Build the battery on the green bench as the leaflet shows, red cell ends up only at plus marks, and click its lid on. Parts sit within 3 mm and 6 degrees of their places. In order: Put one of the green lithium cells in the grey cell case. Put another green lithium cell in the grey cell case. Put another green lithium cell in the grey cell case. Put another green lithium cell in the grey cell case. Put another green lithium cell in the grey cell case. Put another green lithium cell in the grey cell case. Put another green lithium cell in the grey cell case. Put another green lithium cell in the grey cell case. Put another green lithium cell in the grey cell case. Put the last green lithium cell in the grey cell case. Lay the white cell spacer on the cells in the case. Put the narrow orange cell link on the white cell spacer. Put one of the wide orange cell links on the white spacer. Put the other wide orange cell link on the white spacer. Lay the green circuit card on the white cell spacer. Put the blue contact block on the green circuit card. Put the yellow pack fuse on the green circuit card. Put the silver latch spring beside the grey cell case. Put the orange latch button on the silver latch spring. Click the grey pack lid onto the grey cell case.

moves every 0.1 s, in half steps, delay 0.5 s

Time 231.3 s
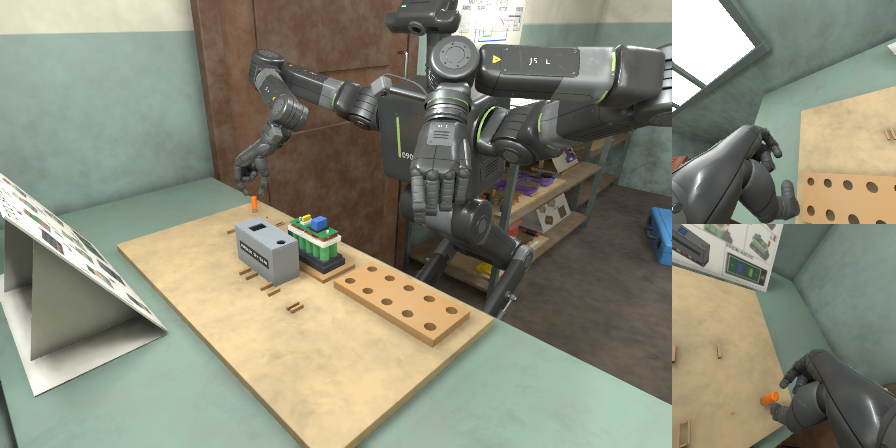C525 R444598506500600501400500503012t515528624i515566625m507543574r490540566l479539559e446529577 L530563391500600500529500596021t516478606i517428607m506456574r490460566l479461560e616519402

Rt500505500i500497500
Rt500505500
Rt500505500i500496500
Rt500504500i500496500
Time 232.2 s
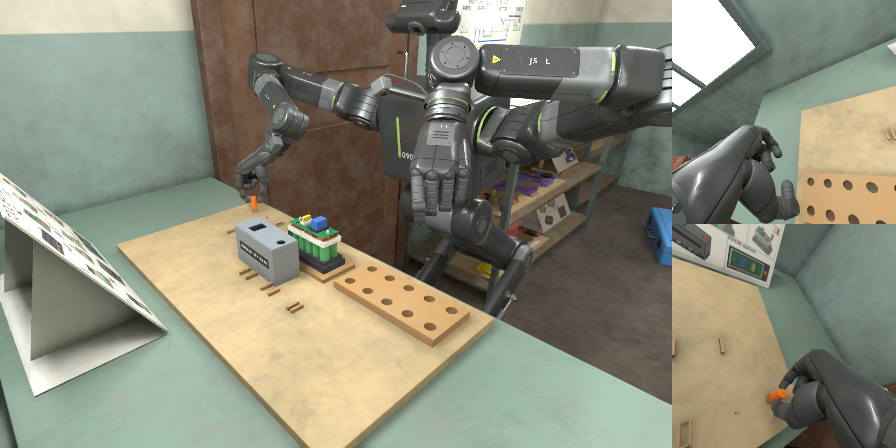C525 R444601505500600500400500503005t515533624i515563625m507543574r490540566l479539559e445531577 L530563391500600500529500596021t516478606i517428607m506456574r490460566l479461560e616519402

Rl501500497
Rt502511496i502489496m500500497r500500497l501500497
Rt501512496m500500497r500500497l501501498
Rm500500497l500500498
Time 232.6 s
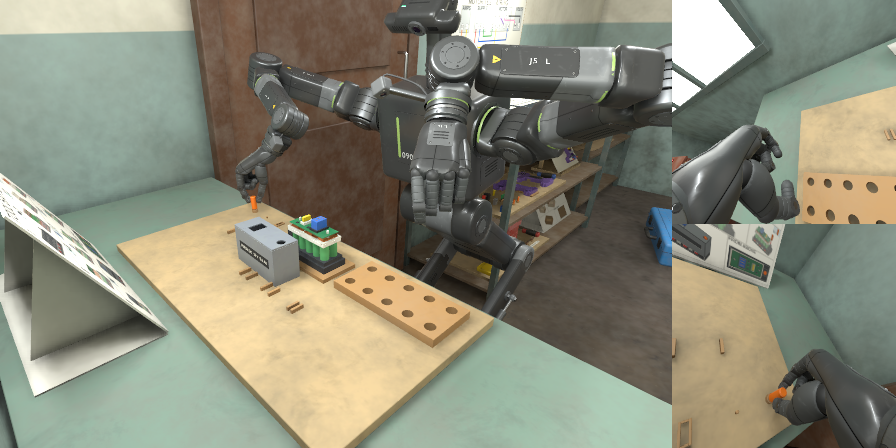C525 R444601505500600500400500503002t515535625i515561626m507544574r490540566l479539559e445531577 L530563391500600500529500596021t516478606i517428607m506456574r490460566l479461560e616519402

Ri502489497m500500497r499500497l500500498
Rm500500497l500500498
R504482496m500500497r500501497l500501498
R511452486i501488496m500500497l500501498
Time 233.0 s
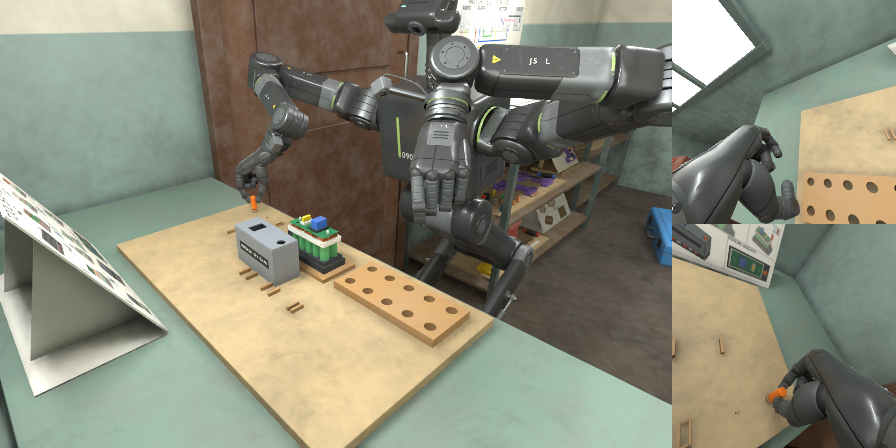C525 R444601506500600500400500503001t516536624i516560625m507544570r491540562l479540555e445531577 L530563391500600500529500596021t516478606i517428607m506456574r490460566l479461560e616519402

R526436461500494500500e506456465
R544444431500490500500t502513496m500500497r500501498l500501499e504446426
R556458410500486500500e504448401
R560464400500486500500e509454389
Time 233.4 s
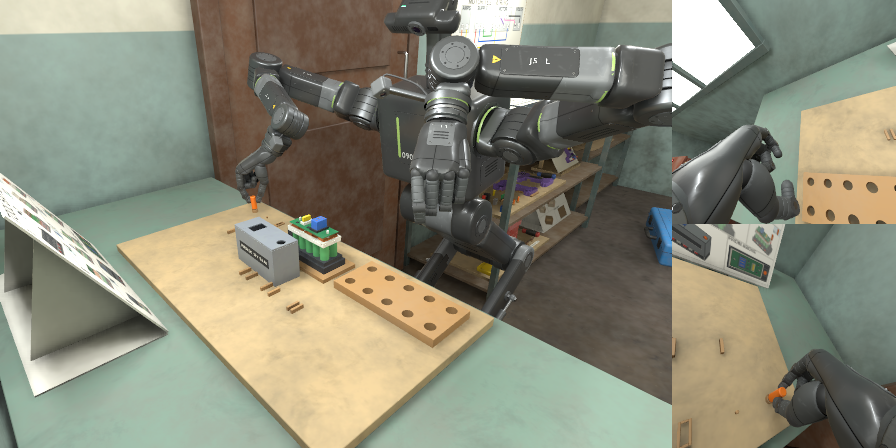C525 R444601505500600500400500503001t515536624i516560625m507544567r490540559l479540553e445531577 L530563391500600500529500596021t516478606i517428607m506456574r490460566l479461560e616518402

R562464401500486500500t502512496m500501499r499501499e516462391
R562464404499486499500e523466398
R560464405499484499500e529472403
R559464404499484499500e535474406
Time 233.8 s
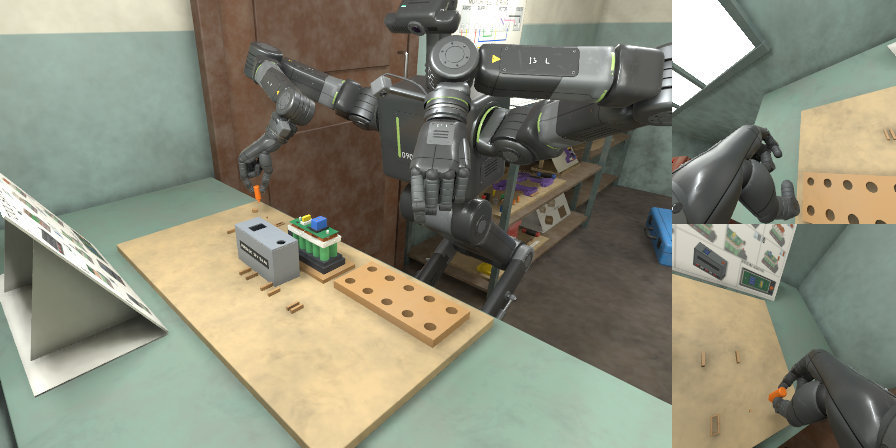C525 R450590496500600500400500498001t515536624i516560625m507544564r491541557l479541551e446523569 L530563391500600500529500596021t516478606i517428607m506456574r490460566l479461560e616518402

R558468408500486500500
R553470413499486501500
R541488434497490500500
R525516463497494500500
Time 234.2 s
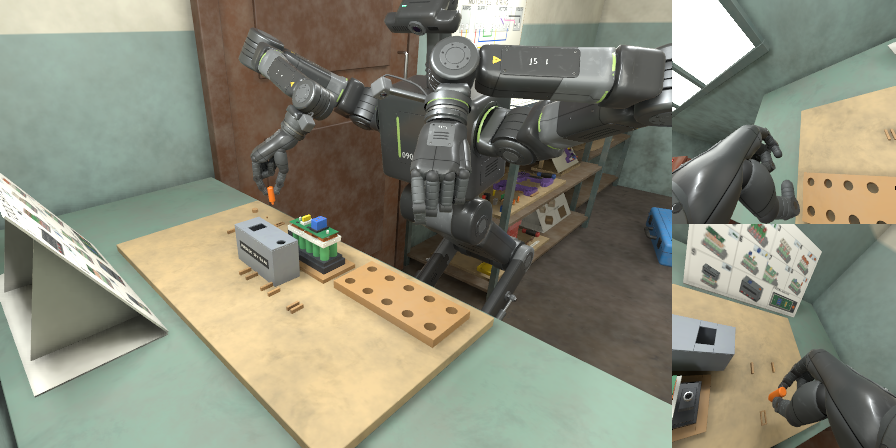C525 R463582473500600501401500487001t516536624i516560625m507545562r490542556l478541551e451513542 L530563391500600500529500596021t516478606i517428607m506456574r490460566l479461560e616518402

R510528487
hold
R500502503 L500496503
hold
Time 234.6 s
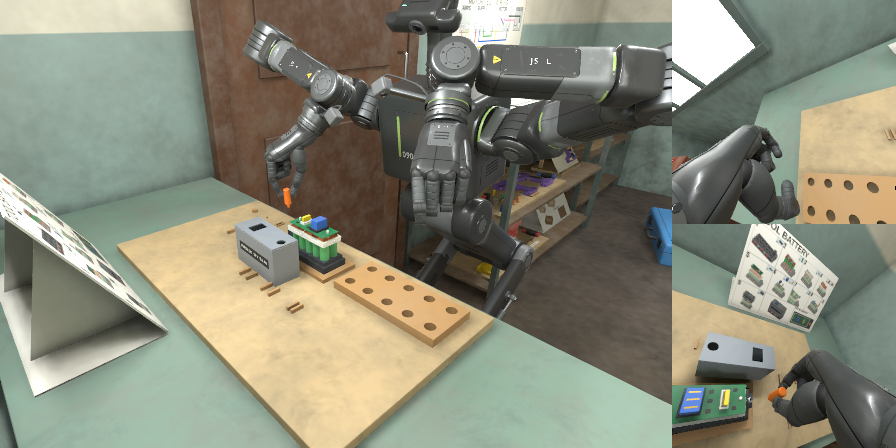C525 R473578457499600501402500479001t516536624i516560625m507545562r490542556l478541551e456511529 L530563390500600500529500596021t516478606i517428607m506456574r490460566l479461560e616518402

hold
hold
hold
R497498503
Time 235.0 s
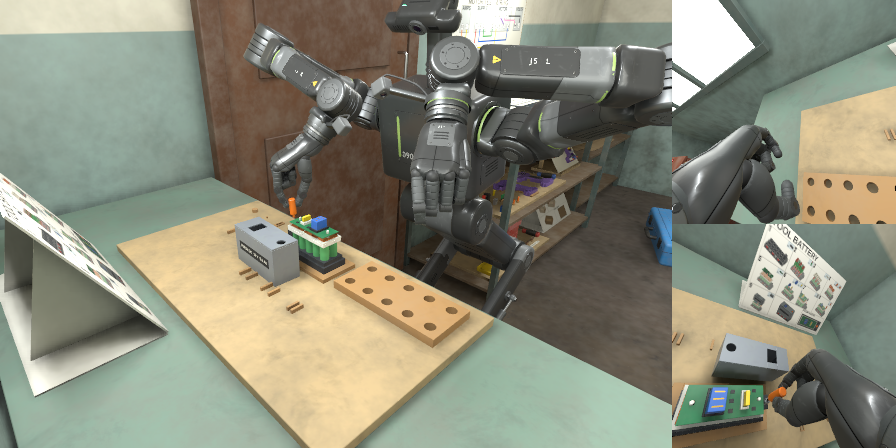C525 R475581453500600500403500477001t516536624i516560625m507545562r490542556l478541551e458513523 L530563391500600500529500596021t516478606i517428607m506456574r490460566l479461560e616518402

hold
R499498504
hold
hold
hold
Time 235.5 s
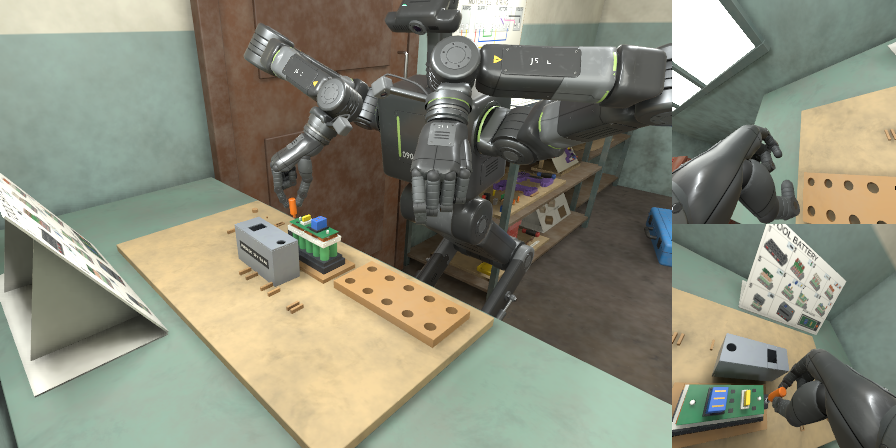C525 R475581453500600500403500477001t516536624i516560625m507545562r490542556l478541551e458513523 L530563390500600501529500596021t516478606i517428607m506456574r490460566l479461560e616518402

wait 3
R501500504499500504500
R504504507495498509500
R506506508493498510500
R504508507
R501508504e506498494
R500508503
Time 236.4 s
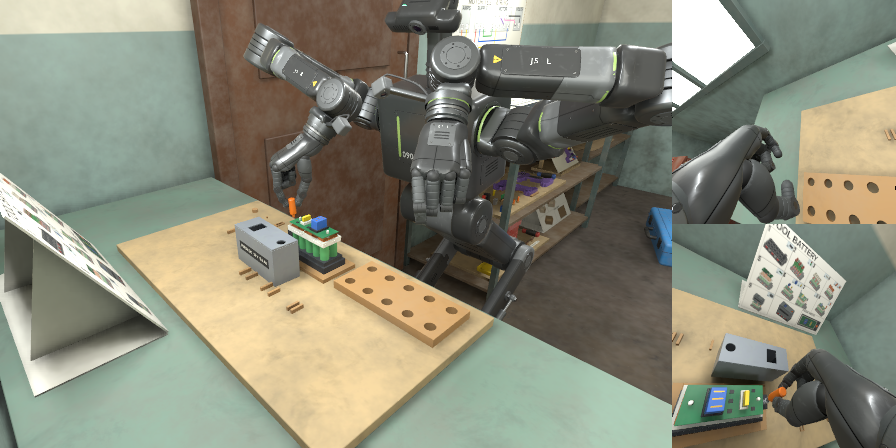C525 R475582453499600500403499477001t516536624i516560625m507545562r490542556l478541551e458513523 L530563391500600500529500596021t516478606i517428607m506456574r490460566l479461560e616518402

R501508501
R501508501
R500508503
hold
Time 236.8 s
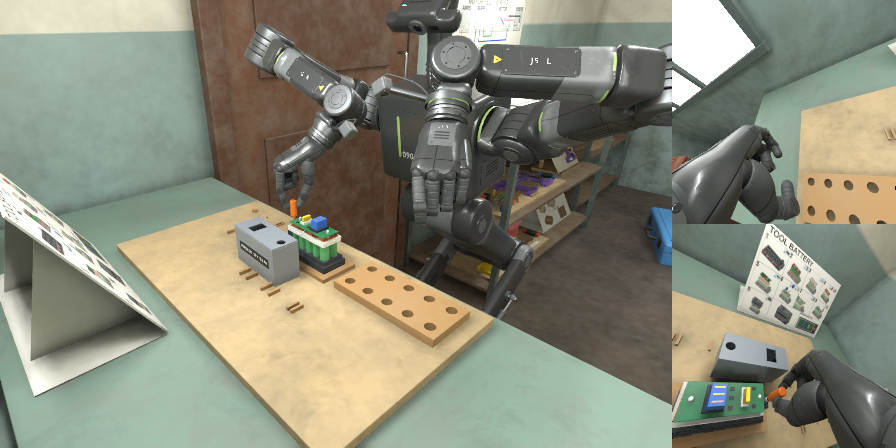C525 R476583454494600497403494477001t516536624i516560625m507545562r490542556l478541551e458512522 L530563391500600500529500596021t516478606i517428607m506456574r490460566l479461560e616518402

hold
R500498503
hold
Rt501509497i502491497r500501500
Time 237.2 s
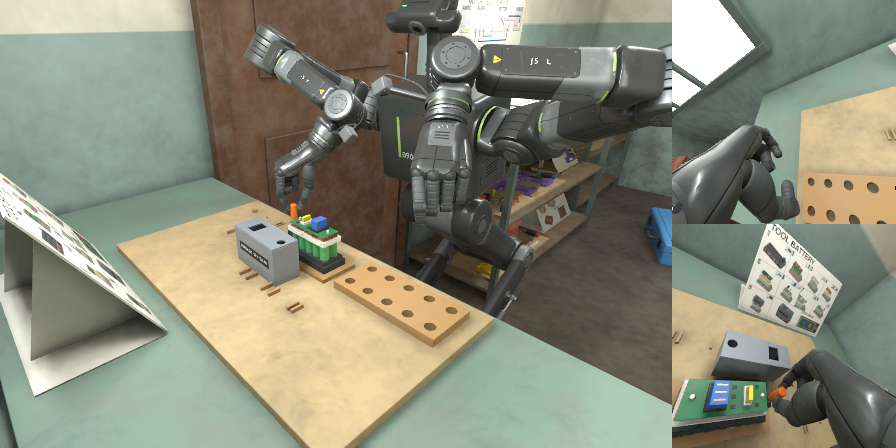C525 R476585454494600497403494477001t516536624i516560625m507545562r490542556l478541551e459513522 L530563391500600500529500596021t516478606i517428607m506456574r490460566l479461560e616518402

Rt500503499i500497499
Rt500499500i500501500r500499500
Rt500499500r500499500
Rt500498500i500502500
Rt500498500i499502500
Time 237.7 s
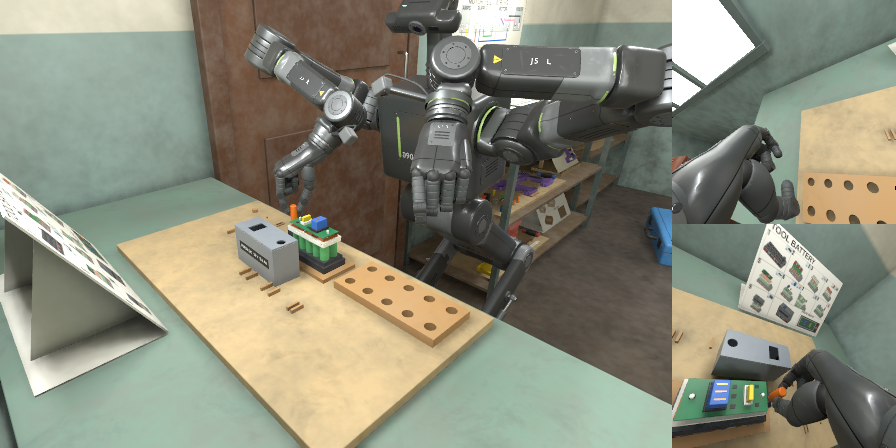C525 R476585454494600497403494477001t516536624i516560625m507545562r490542556l478541551e458513522 L530563391500600500529500596021t516478606i517428607m506456574r490460566l479461560e616518402

Rt500497500i499503500
Rt500496500i500502500m500500502r500500502l500499501
Rm500499505r500500504
Rm499499508r500499503l500498505
R500494503m499499505r500499506
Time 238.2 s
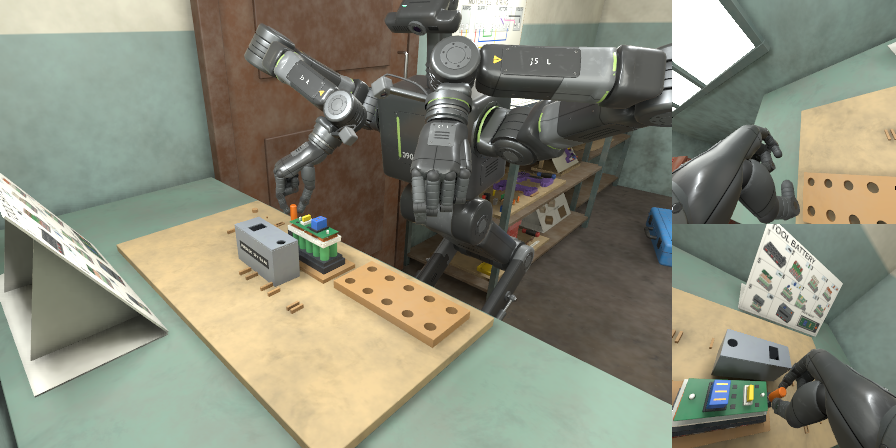C525 R476585454494600497403494477004t516534624i516561625m507545562r490542556l478541551e458513522 L530563391500600501529500596021t516478606i517428607m506456574r490460566l479461560e616518402

R500474503
R500452503m500500502r500500504l501500502
R500442503m500501503r500500502l501500502
R500448503m500501503r500500502
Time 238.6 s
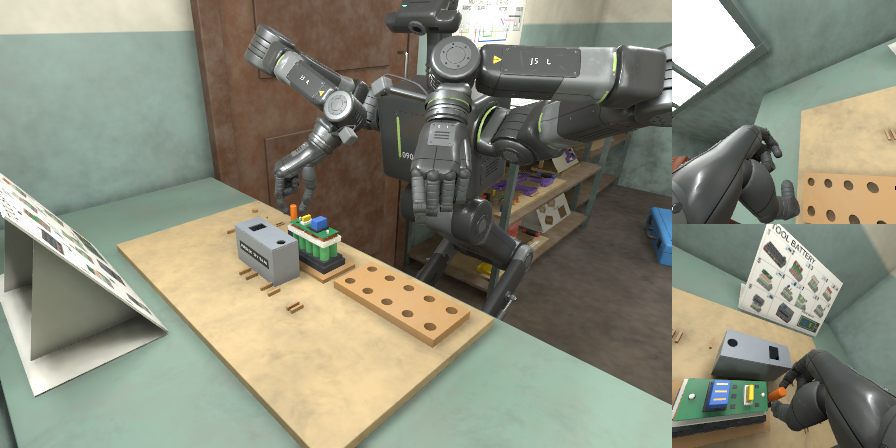C525 R476586454494600497403494477009t515530624i515564625m507544566r490541559l478540552e458513522 L530563391500600500529500596021t516478606i517428607m506456574r490460566l479461560e616518402

R500468503m500500502l500500502
Rm500500502
hold
R499498501m500500502
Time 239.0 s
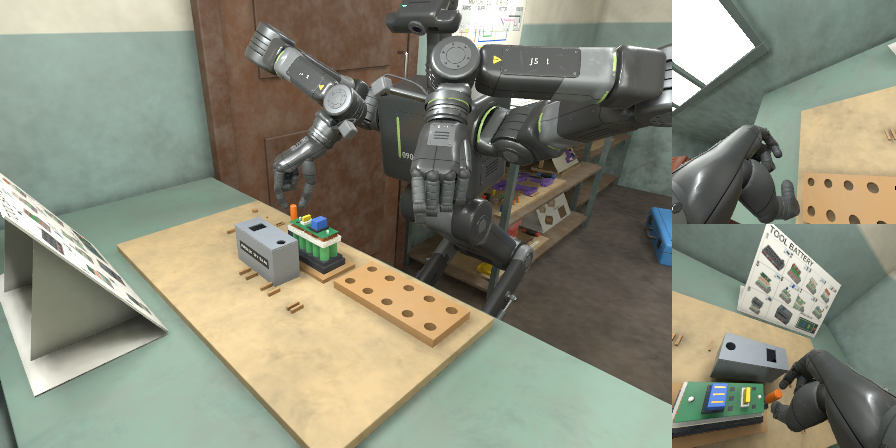C525 R476580454494600497403494477009t515530624i516564625m506543570r490541564l478539557e459510524 L530563390500600501529500596021t516478606i517428607m506456574r490460566l479461560e616518402

hold
Rt500498500i500502500
Rt499490502i500512502m499501510
Rt499476502i501526502m498513533
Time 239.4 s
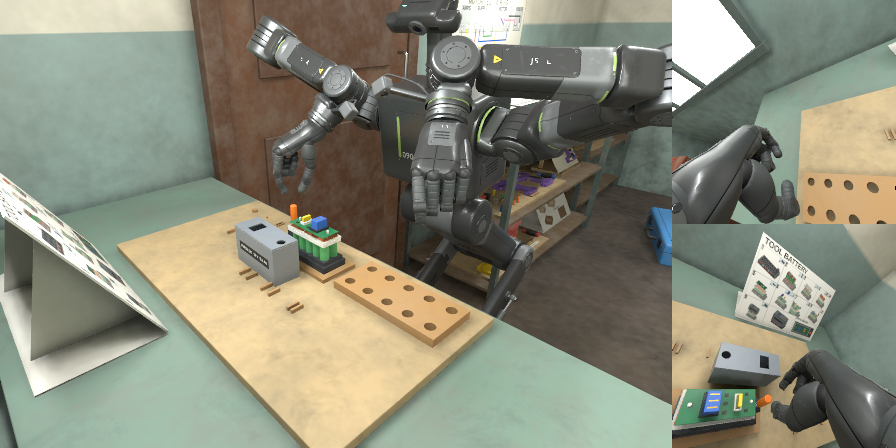C525 R476574454494600497403494476009t515530624i516564625m506544573r490540566l478539559e460509525 L530563391500600500529500596021t516478606i517428607m506456574r490460566l479461560e616518402

Rt500467500i504533500m499542547
Rt501468497i508528497m500554539
Ri506517497m502548518
Ri504507498m502526502
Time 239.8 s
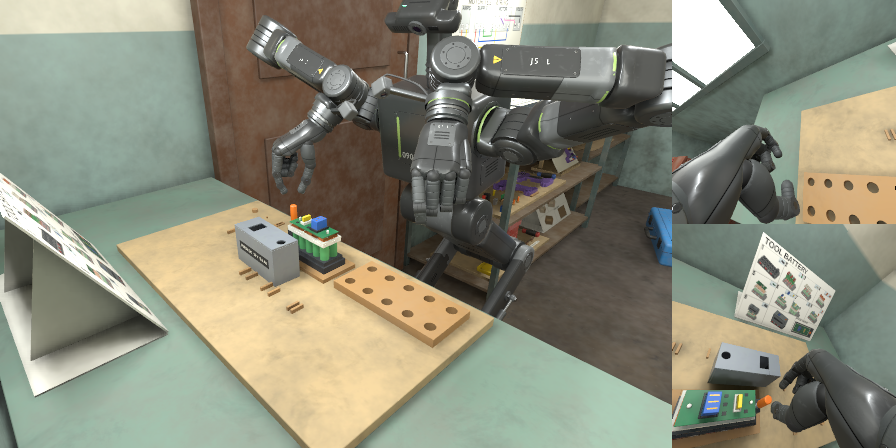C525 R476574454494600497403494477014t515527625i516568626m506544577r490540566l478539559e460509525 L530563391500600501529500596021t516478606i517428607m506456574r490460566l479461560e616518402

Rt500497499m501512499
hold
R496500496500494500500t500505501i501492501m500494500
R485502480501484499500t500510501i500488501m500488500
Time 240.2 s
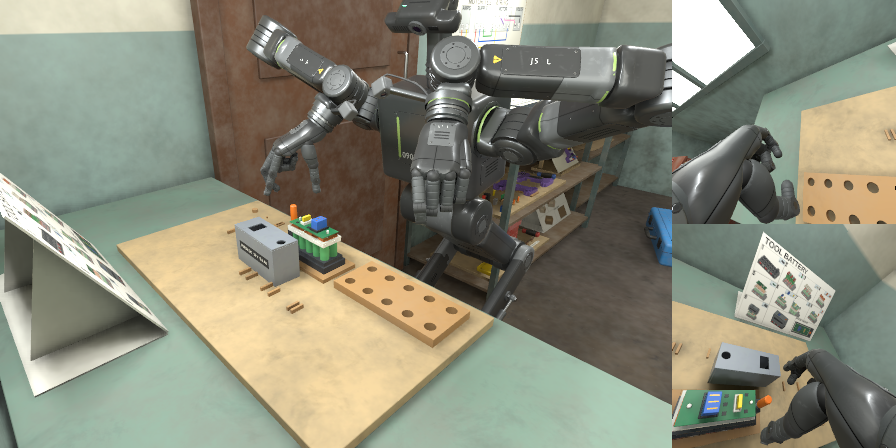C525 R476574454494600497403494477093t515491624i522603625m505595626r490540566l478539559e460509525 L530563391500600500529500596021t516478606i517428607m506456574r490460566l479461560e616518402

R474504467503474497500t500515501i500488500m500488500e489512506
R467506457503468497500t499505501i500499500m500499500
R465506453501464496500t500507501i500498501m500497500r500500499
R465508453501462496500t500502500i500496500r500500501
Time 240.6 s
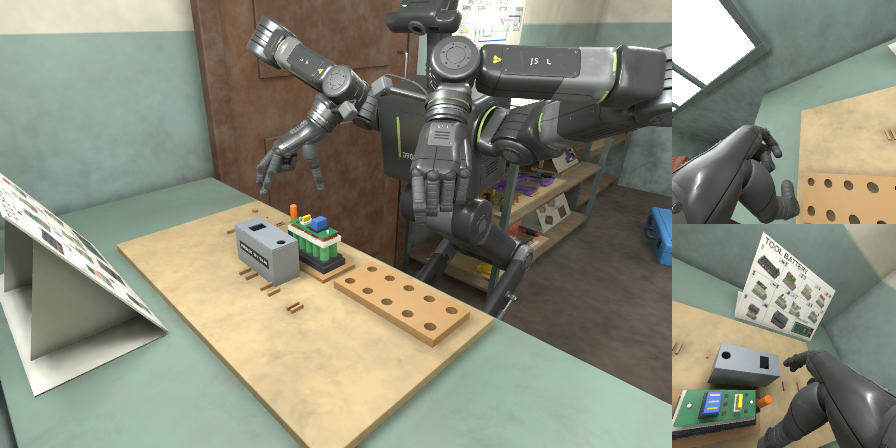C525 R475574454494600497403494475096t515489623i523604625m506605625r490540566l478539559e459509525 L530563391500600500529500596021t516478606i517428607m506456574r490460566l479461560e616518402

R465508455501464496500t500502499i500496500m500495500
R471510461503466497500t500501499i500497499m500496500r500500501
R480518469501474499500t500502500r500500499
R487532482499486499500t500509500i500496500m500494499r500500497l501500498
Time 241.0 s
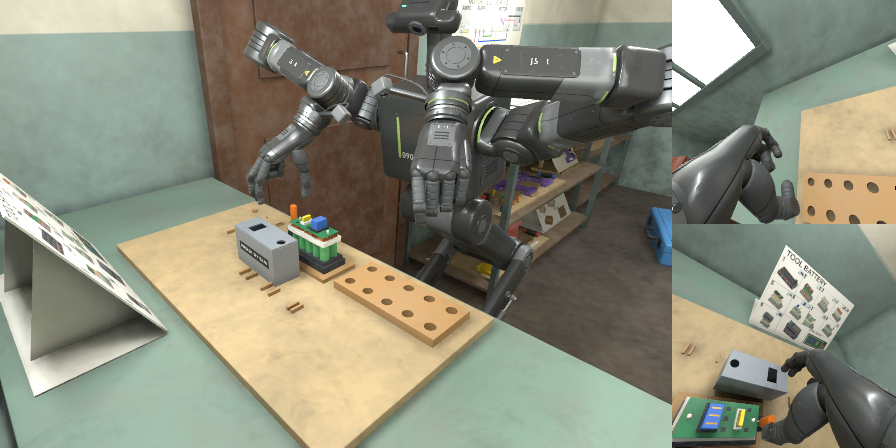C525 R470576446497600498409496459080t515500625i524595625m506596625r490540566l478539559e458511526 L530563391500600500529500596021t516478606i517428607m506456574r490460566l479461560e616518402

R494532494499496499500t499500500i501500500m500499500r500499500l501500500e497514492
R497518500t500498500i500501500m500501500r500500501
hold
Rl500500501
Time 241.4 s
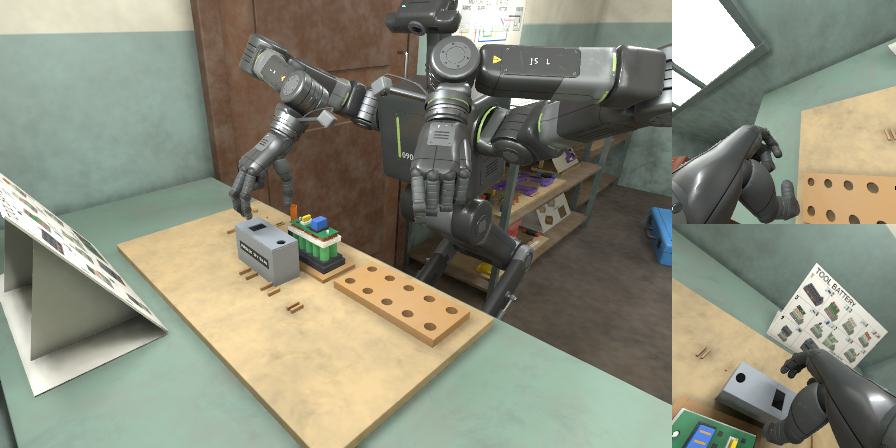C525 R464579436500600501423500436071t515503624i523590625m506590625r490540566l478539559e453519526 L530563391500600500529500596021t516478606i517428607m506456574r490460566l479461560e616518402

hold
hold
hold
hold
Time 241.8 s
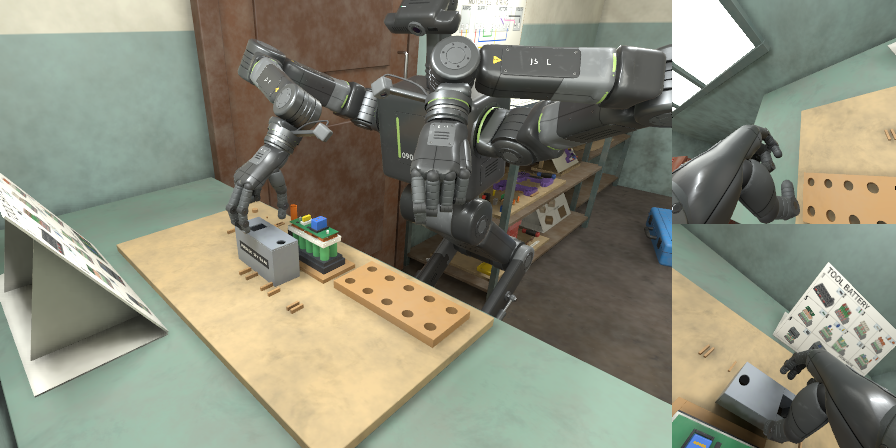C525 R463583435500600500424500435070t515505624i524589625m506589625r490540566l479539559e453520525 L530563390500600500529500596021t516478606i517428607m506456574r490460566l479461560e616519402

hold
R501520504
R500542506
R499552504
R499542501
R501524501
hold
R500498503
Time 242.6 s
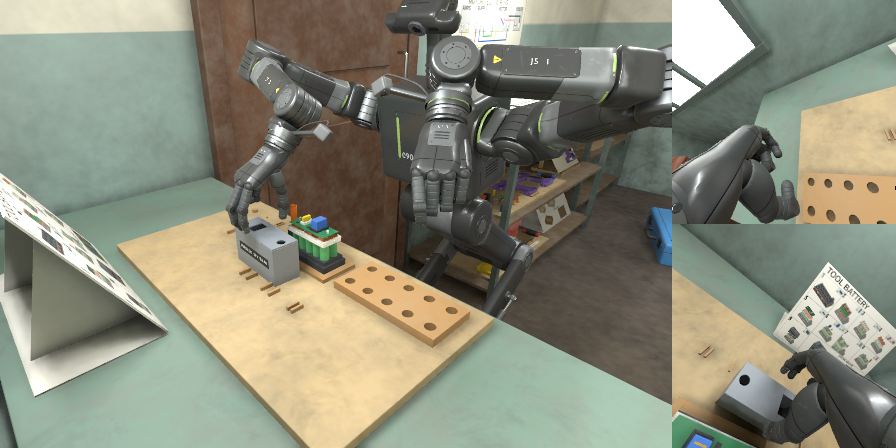C525 R463584435500600500424500435071t515504625i523590625m506590625r490540566l479539560e452521525 L530563391500600500529500596021t516478606i517428607m506456574r490460566l479461560e616519402

Rt500502500i500496500m500497500
Rt500504500i500494500m500495500
R500498503t500504500i500494500m500495500
Rt500504500i500494500m500495500
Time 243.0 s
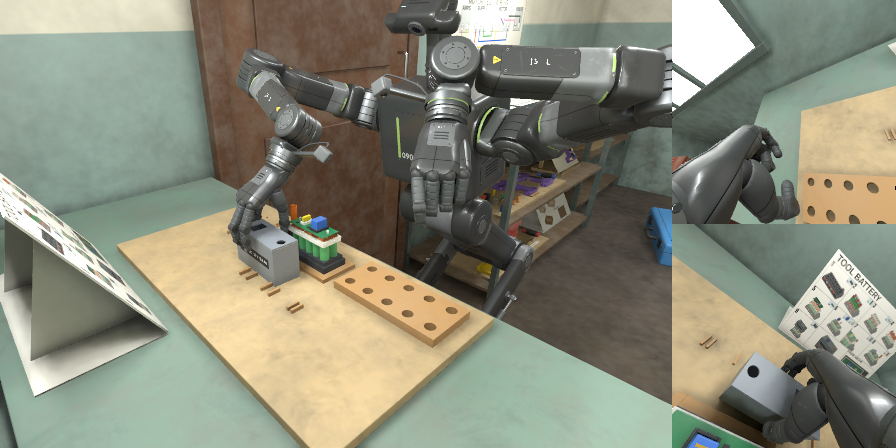C525 R463594435500600500424500435071t515504625i523590625m506590625r490540566l479539560e451526523 L530563390500600501529499596021t516478606i517428607m506456574r490460566l479461560e616519402

Rt500504500i500495500m500495500
Rt500504500i500495500m500495500
Rt500504500i500500501m500495500
Rt500499500i500501500m500495500
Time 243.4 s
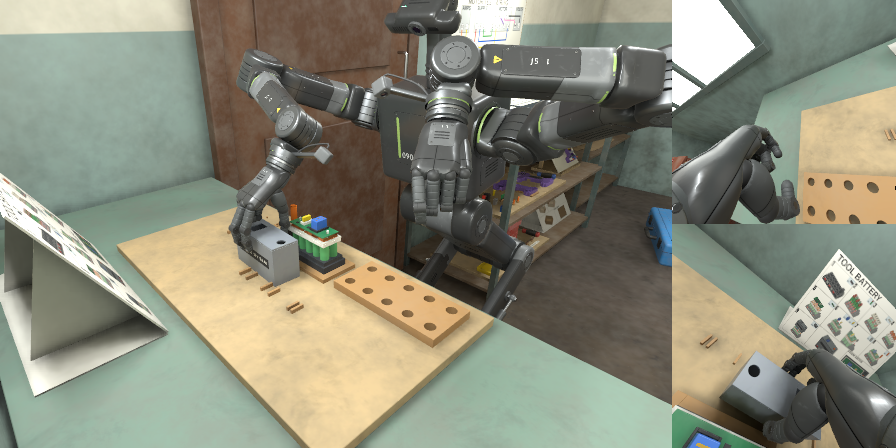C525 R463594435500600500424500435067t515505625i523587625m506587625r490540566l479539560e451526523 L530563391500600500529500596021t516478606i517428607m506456574r490460566l479461560e616519402

Rt500506500i500496500m500498500r500500499
Rt501519498i499490499m500492498r500500497l500500498
Rt502532495i499485498m500488497
Rt502533493i499485497m500486496r500500497l501500497
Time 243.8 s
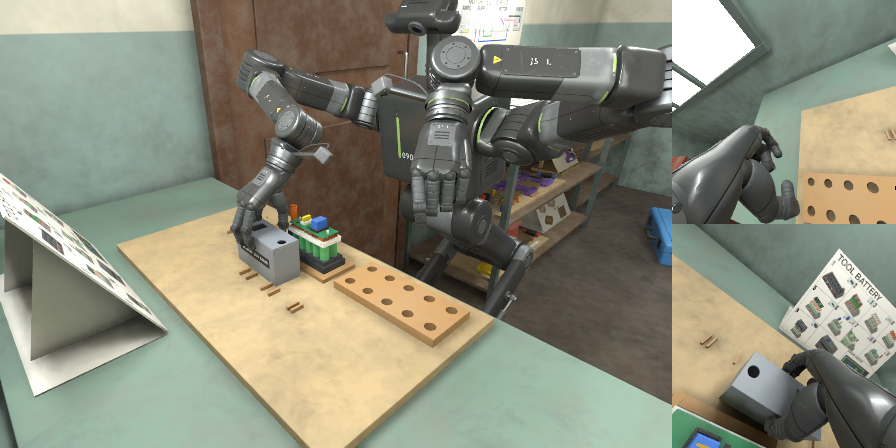C525 R463594435500600500424500435056t515510625i523581625m506581625r490540566l479539560e451526523 L530563391500600501529500596021t516478606i517428607m506456574r490460566l479461560e616519402

Rt502533493i499483497m499484496r500500497l501501497
Ri499482497m499483496r500500497
Rr500500497l500500498
Rr500500497l500500498
hold
Rt502533492i498483497r500501497l500501498
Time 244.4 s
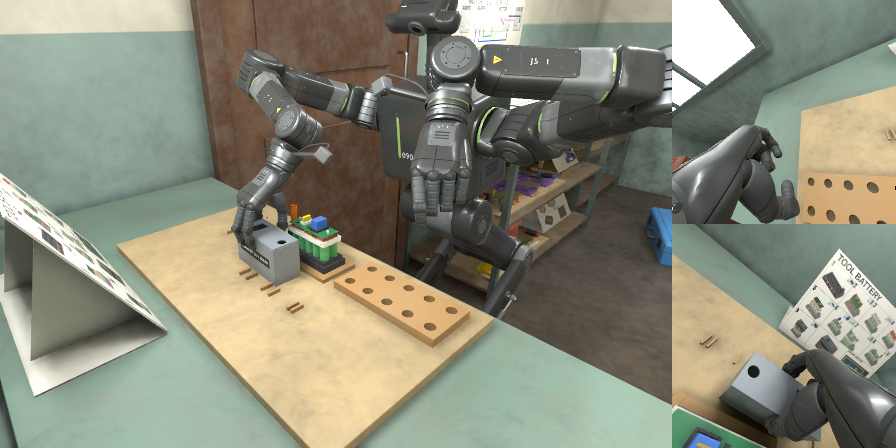C525 R463594435500600500424500435052t515512625i524579625m507579625r490540563l479539557e451526523 L530563391500600500529500596021t516478606i517428607m506456574r490460566l479461560e616519402

R497484503500498500500
R492460503500496500500
R487450502499486501500r499501499l500501498e499480521
R487466502499472501500e492490528
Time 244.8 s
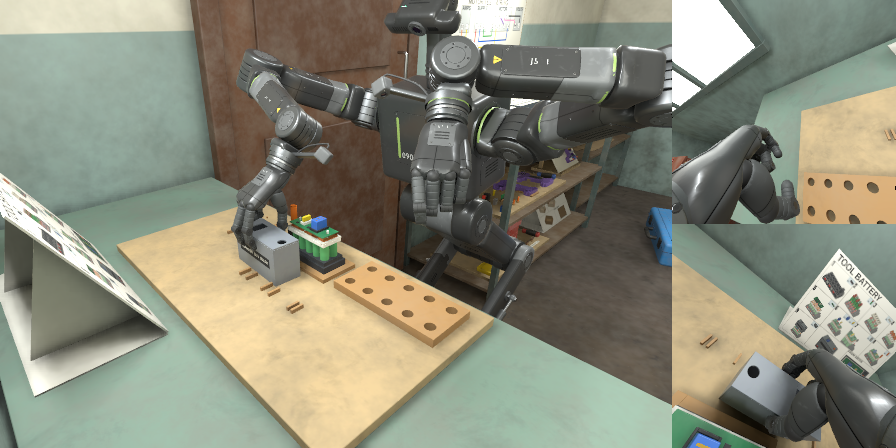C525 R463594435500600500424500435052t515512625i524579625m506579625r490540559l479540554e451526523 L530563391500600500529500596021t516478606i517428607m506456574r490460566l479461560e616519402

R486484503500462500500
R483494503500458500500r500501499
R482496502499458499500
R482496502499458499500
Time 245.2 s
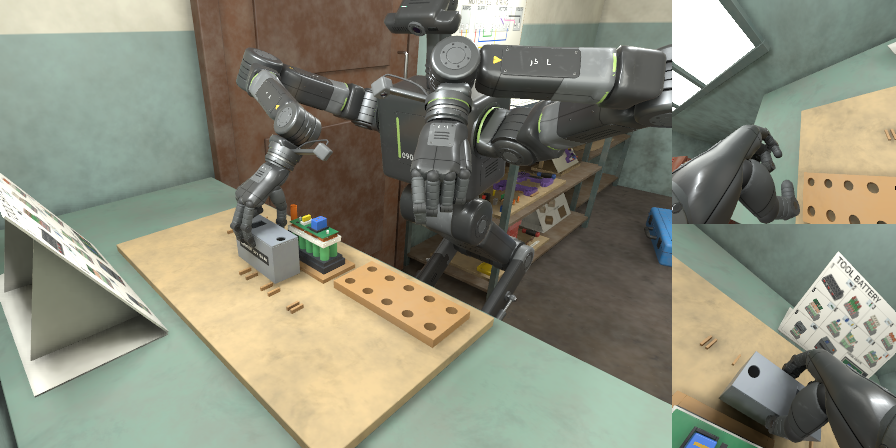C525 R462589435500600500426500433052t515512624i523579625m506579625r490541557l479541552e451524526 L530563390500600501529499596021t516478606i517428607m506456574r490460566l479461560e616518402

R483498503500460500500
R482498502500460500500
R482498502500458500500e488524519
R479498502499458499500e489526514
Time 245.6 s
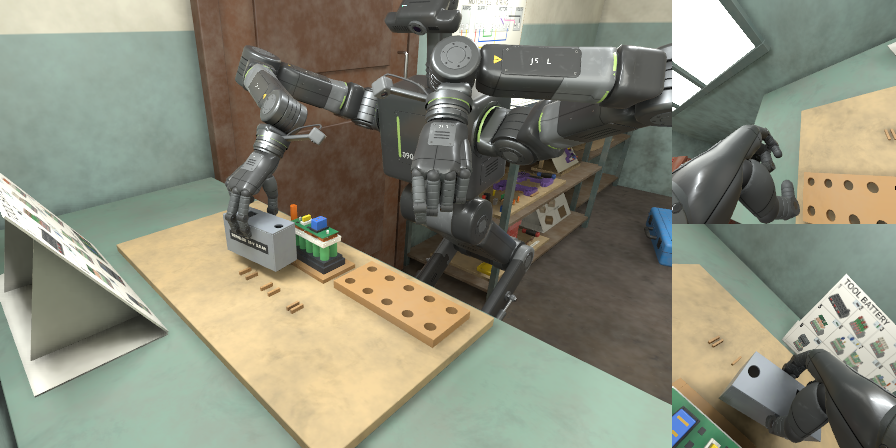C525 R459586435500600500442500419052t515512624i523579625m506579625r490542556l478541551e449525530 L530563391500600501529500596021t516478606i517428607m506456574r490460566l479461560e616518402

R482498502499458499500e490528507
R480498503500458500500e492530503
R480500503500458500500e493532499
R482496502500458500500
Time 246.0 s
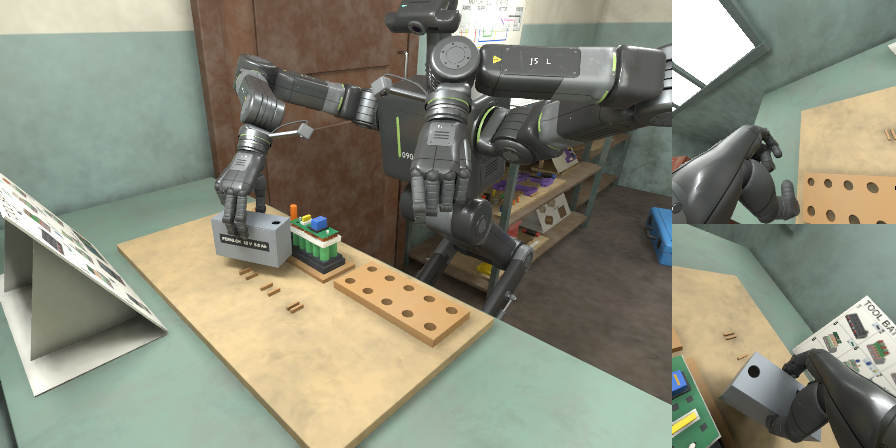C525 R456586435500600501467500405052t515512624i523579625m506579625r490542556l478541551e445530535 L530563391500600500529500596021t516478606i517428607m506456574r490460566l479461560e616518402

R482498502500458500500
R482498502500458500500
R482500502499458501500
R482498502499460501500
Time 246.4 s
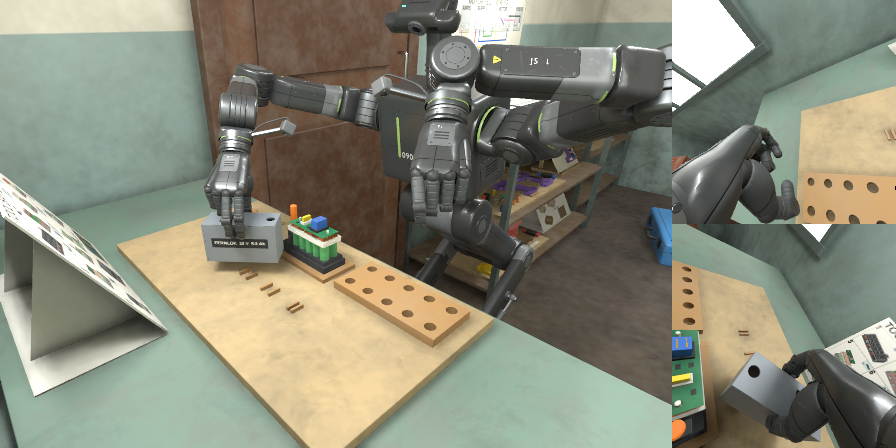C525 R452587435500600501496501400052t515512624i523579625m506579625r490542556l478541551e443535537 L530563391500600501529500596021t516478606i517428607m506456574r490460566l479461560e616519402

R482498502500458500500
R484498502500458500500
R486502503500460500500
R489502503500464500500
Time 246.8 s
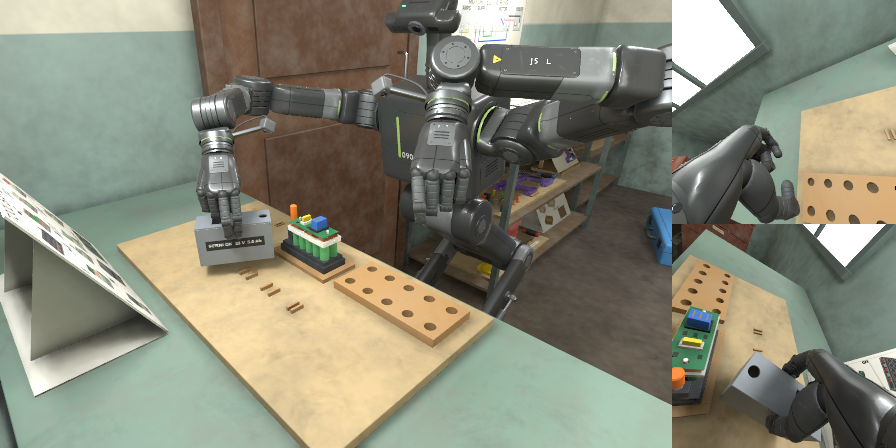C525 R448586435500600501525501403052t515512624i523579625m506579625r490542556l478541551e443541535 L530563391500600500529500596021t516478606i517428607m506456574r490460566l479461560e616518402

R490510502500472500500e513506466
R492524500500484500500
R492526503500494500500
R496516504
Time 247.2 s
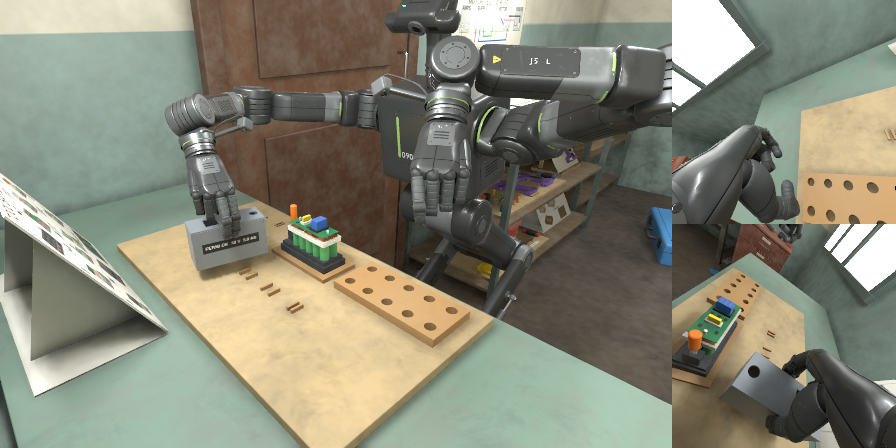C525 R444587435500600500555500416052t515512624i523579625m506579625r490542556l478541551e444547528 L530563391500600500529500596021t516478606i517428607m506456574r490460566l479461560e616518402

hold
hold
hold
hold
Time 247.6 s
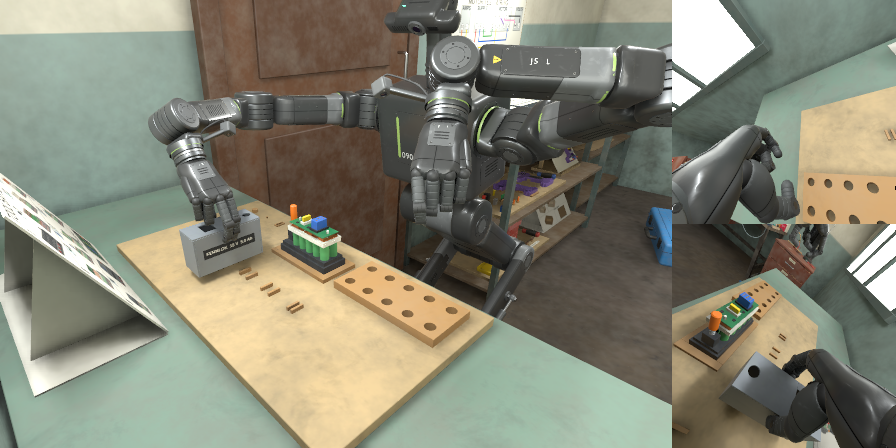C525 R441590435500600500568500427052t515512624i523579625m506579625r490542556l478541551e446549523 L530563391500600500529500596021t516478606i517428607m506456574r490460566l479461560e616518402

R501498501
R501502501
R501506501
R500508503
R500506503
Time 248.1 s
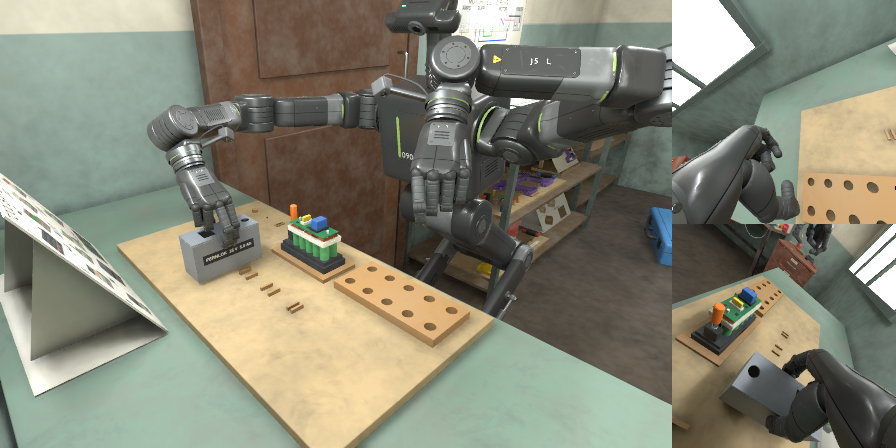C525 R441592435500600501568500427052t515512624i523579625m506579625r490542556l478541551e446549523 L530563391500600500529500596021t516478606i517428607m506456574r490460566l479461560e616518402

hold
hold
Lt501501501i500499502m500500501
Lt501505509i500492511m499500512
Lt501517517i501480517m498486535
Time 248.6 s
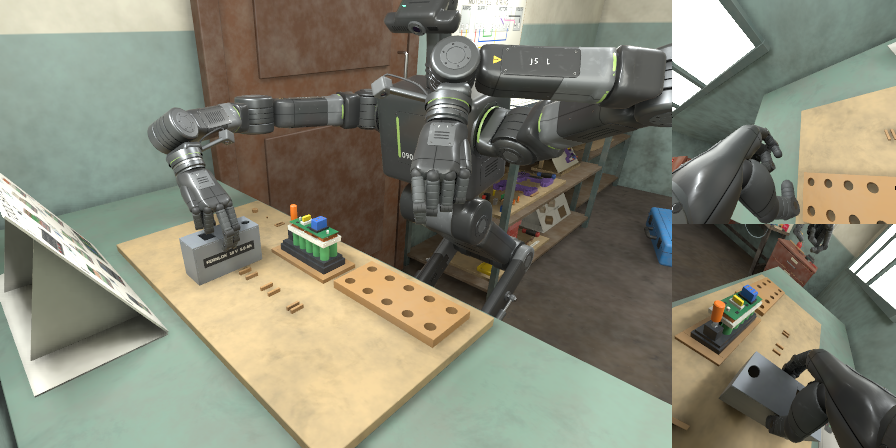C525 R441594435500600501568500427052t515512624i523579625m506579625r490542556l478541551e446550523 L530563391500600500529500596021t516478606i517428607m506456574r490460566l479461560e616518402

Lt501527516i504472514m499463547
Lt498528507i507477505m501442537
Lt499517501m502456517
Lt498507499i504496499m501473502
Lt499503500m500488499
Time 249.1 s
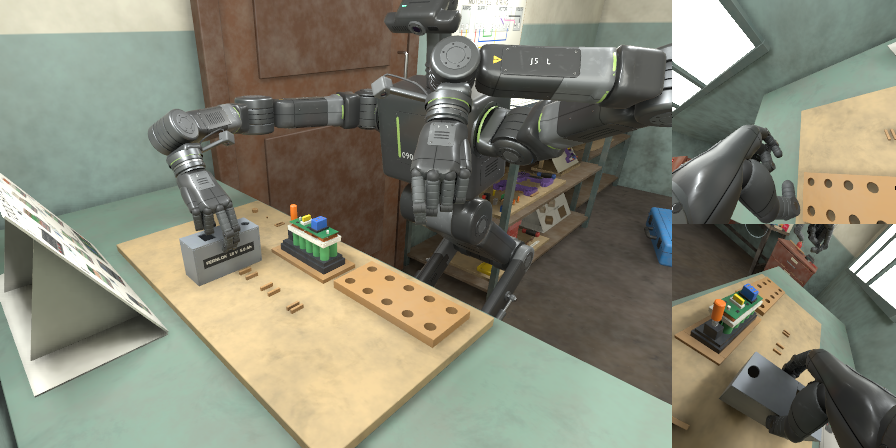C525 R441594435500600500568500427052t515512624i523579625m506579625r490542556l478541551e446550523 L530563391500600500529500596023t517479608i516426611m506457577r490460566l479461560e616518402

hold
Lm500497500
Rt501524496i500488498m500488497 Lt500501500
Rt500507500i500496500m500496500
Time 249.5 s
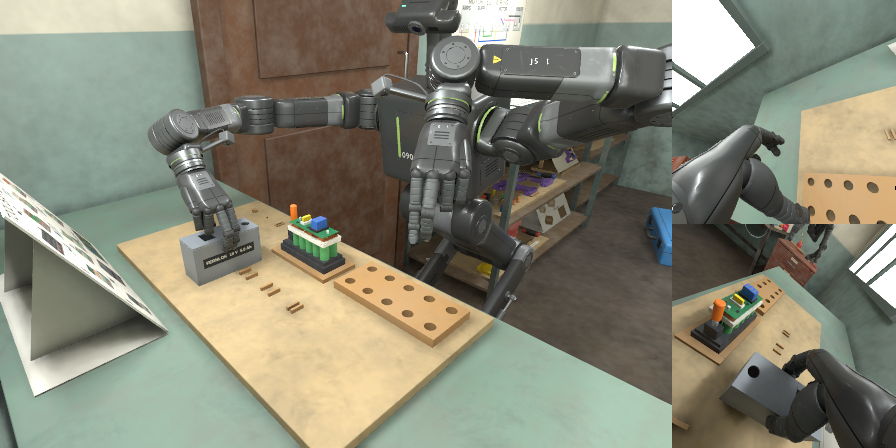C525 R441594435500600500568500427052t515512624i523579625m506579625r490542556l478541551e446550523 L530563391500600500529500596095t516510623i523399626m506402626r490460566l479461560e616518402

Rt500499500i500501500m500501500
R500500503t500499500i500502500m500501500
Rt500499500i500502500m500502500
Rt500498500i500502500m500502500
Rt500494500i500506500m500506500r500499502l500499501
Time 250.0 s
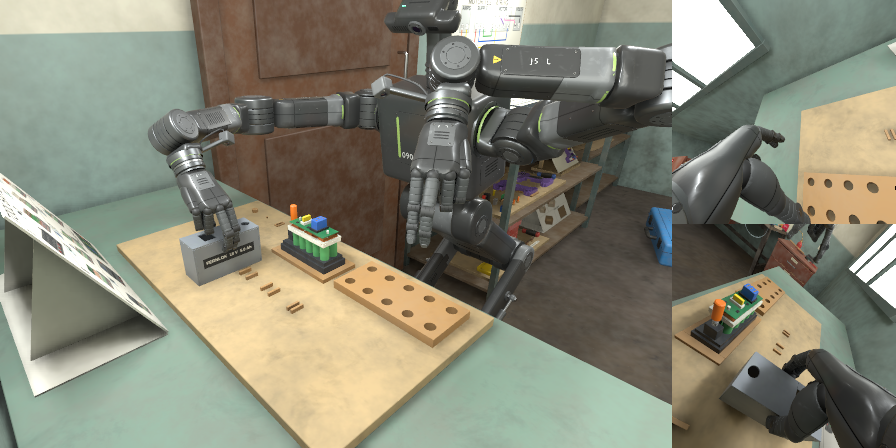C525 R441594435500600500568500427053t515511624i524579625m506579625r490542556l478541551e446550523 L530563391500600500529500596096t515513623i524394624m506394625r490460566l479461560e616518402

Rt500496500i500506500m500506500r500499504l500499503
Rt500498500i500504500m500504500l501498506
Rt500501500r500499507
R501490501r500499505l500500502 L496498504499504501500t500495501i500503501m500503500
R501458504r500499505l500500502 L480500512500514500500t500489501i500509501m500509500
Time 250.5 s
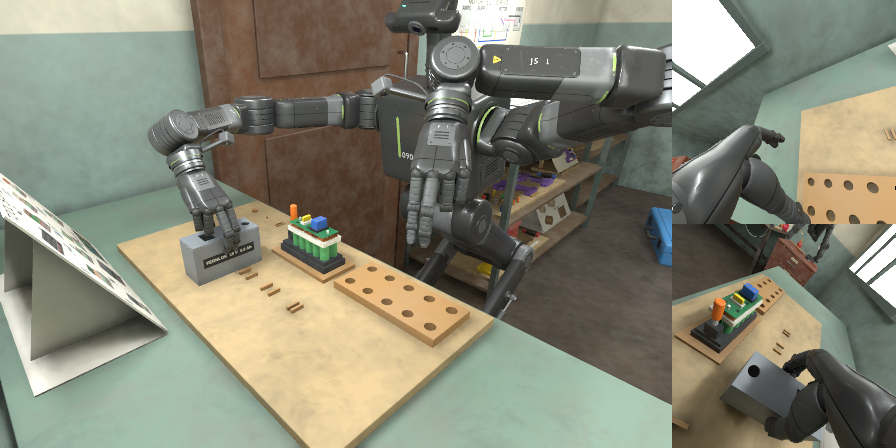C525 R441594435500600501568500427061t515507624i524583625m506583626r490542556l478541551e446551523 L530563391500600500529500596096t515513623i524394624m506394625r490460566l479461560e616518402

R499430513t500501500r500500502 L464504521500524500500t500486501i500511501m500512500
R490424543499512501500r500500502e484460546 L450506529500534500500t500488501i500512500m500512500
R479438577500524500500l500500502e472464590 L444508532500538500500i500504500m500505500
R472454604500532500500 L441506535499540501500i500504500m500505500
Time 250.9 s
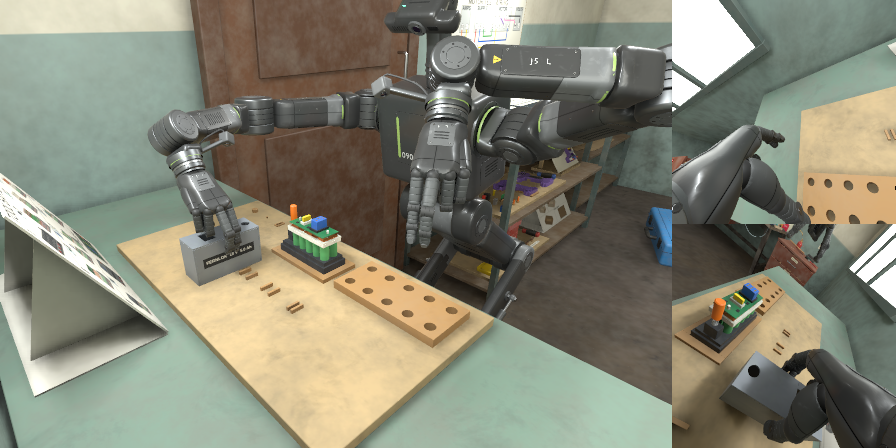C525 R441594435500600501568500427066t515506624i524587625m506587626r490541562l479539556e446551523 L530563391500600500529500596096t515512623i524394624m506394625r490460566l479461560e616518402

R471462611500534500500 L440506534499540501500t499504499i500501500m500501500
R471468611500534500500l501500501 L443508531500540500500t500502500i500505500m500505500r500500499l500500499
R471468611499534499500 L441508529501540501500t500499499i500501500m500501500r499500500l501500500
R471470611500534497500e505492616 L443510531501540501500t500498500m500501500e463502495
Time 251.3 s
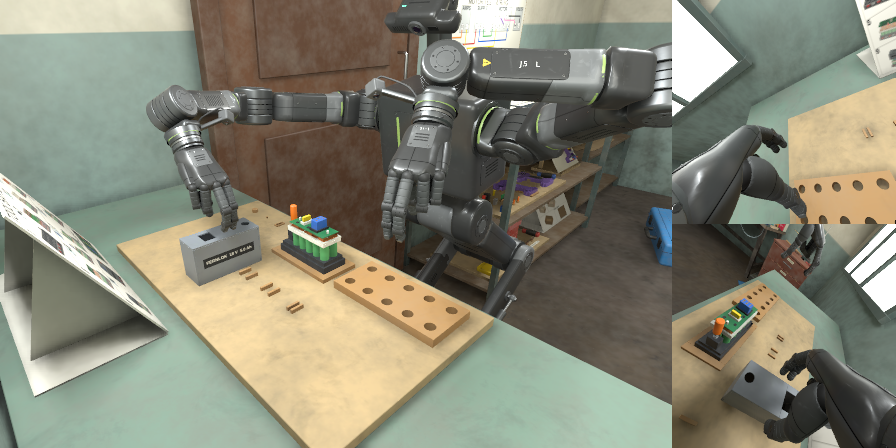C525 R439581442500600500562501422065t515507624i524587625m506587626r490540566l478539558e443544532 L521564395500600501549499587073t516496626i524408625m506408625r490460566l479461560e611518402

R471468611501534499500e513490610 L443508531500540503500t500493500i500503500m500503500r500500498l500500498e462502497
R472468612500534500500e520496603 L443508531499540501500t500499500i500499500m500499500r500500501l499500500e462504497
R472468612500534500500e526504600 L443508531499542501500t500498500i500501500m500501500r501500500l500501500e456508497
R471468611500534500500 L441508529500542500500t500503499i500498500m500498500r500500501l500500501
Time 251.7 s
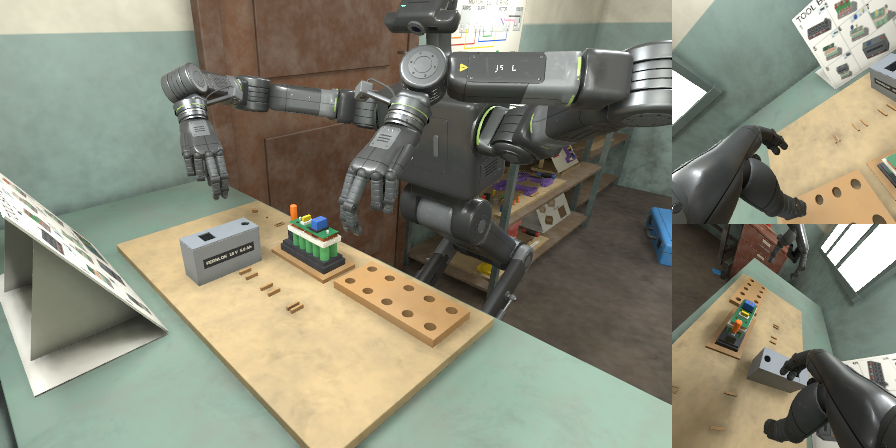C525 R433574464500600500542500409065t515507624i524587625m506587626r490540566l479539560e440542558 L508566401501600500572499570072t515498625i524411626m506411625r490460565l479461559e604519400

R472468607501532499500 L444508529501540501500
R478474592503528500500 L444510529501540501500
R484478568503522500500 L444508529500540503500
R492486537 L443508528500540503500
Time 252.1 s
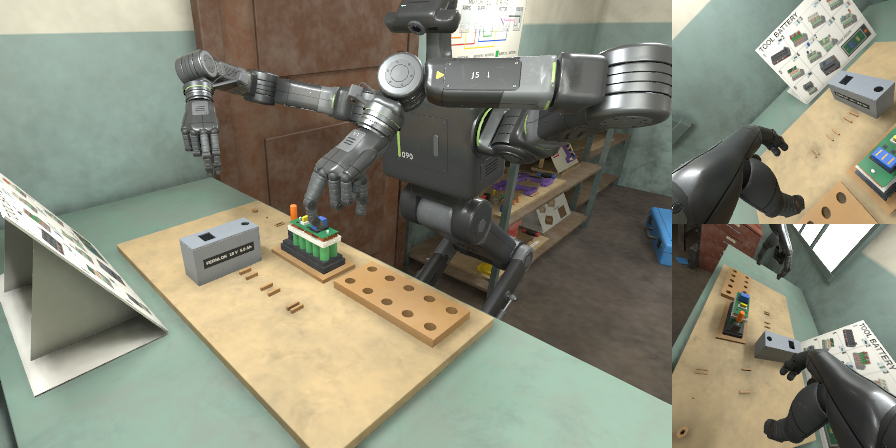C525 R427568487500600499518499402065t515507624i524587625m506587626r490540566l479539560e444541581 L496568408500600500588500547068t515494625i524411626m506411625r490460566l478461559e595519400

R499494513500504500500 L443508528501540501500
L443510528500540500500e441522507
L444508529500540500500e438520510
L445506531500540503500e438526513
